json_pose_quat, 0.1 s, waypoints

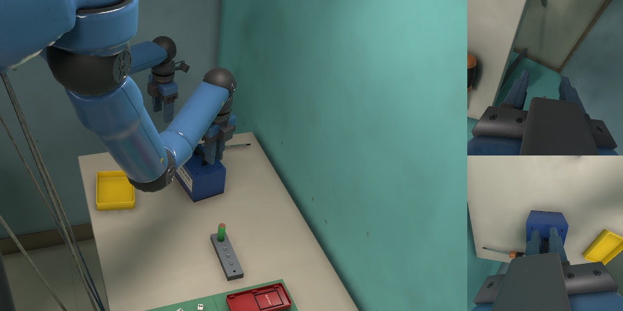R 502 9 148, 0 -1 -100, -99 -12 0, 18. L 560 349 60, 0 0 -100, 2 100 0, 55. Base. Camera -215 -873 1076, 52 58 -63, 79 -61 9
{"right": {"position": [0.502, 0.009, 0.148], "rotation": [0.003, 0.750, -0.662, 0.002], "gripper": 0.018}, "left": {"position": [0.560, 0.349, 0.060], "rotation": [0.001, 0.009, 1.000, 0.001], "gripper": 0.055}, "base": [0.000, 0.000, 0.000]}

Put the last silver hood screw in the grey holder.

{"right": {"position": [0.528, 0.063, 0.159], "rotation": [0.001, 0.787, -0.616, 0.002]}, "left": {"position": [0.560, 0.350, 0.059], "rotation": [0.003, 0.007, 1.000, 0.001]}, "base": [0.000, 0.000, 0.001]}
